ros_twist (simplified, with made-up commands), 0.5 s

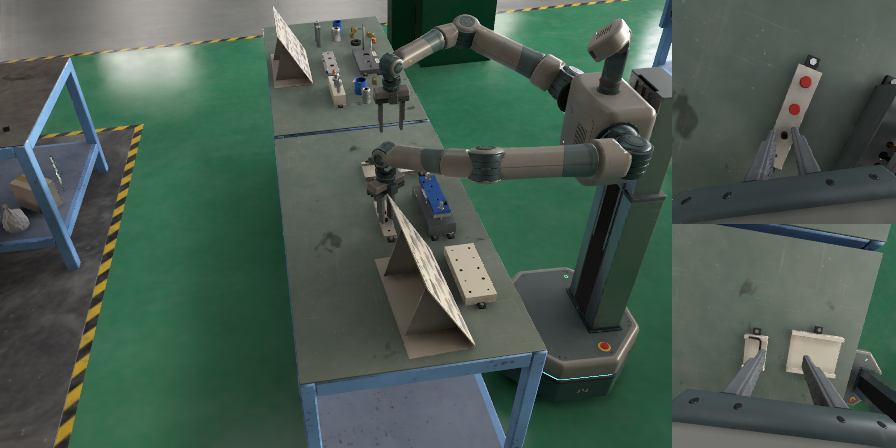R 690 -359 163, 0 0 -100, -100 -5 0, 67. L 767 30 34, -1 1 -100, -84 -54 0, 28. Base. Camera 1010 1671 1360, -3 -78 -63, -100 8 -5

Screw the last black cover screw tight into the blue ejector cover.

right_twist: {linear: {x: 0.000, y: 0.000, z: 0.000}, angular: {x: 0.00, y: 0.00, z: 0.00}}
right_gripper: {position: 0.067}
left_twist: {linear: {x: 0.000, y: 0.000, z: 0.000}, angular: {x: 0.00, y: 0.00, z: 0.00}}
left_gripper: {position: 0.000}
cmd_vel: {linear: {x: 0.000, y: 0.000}, angular: {z: 0.000}}
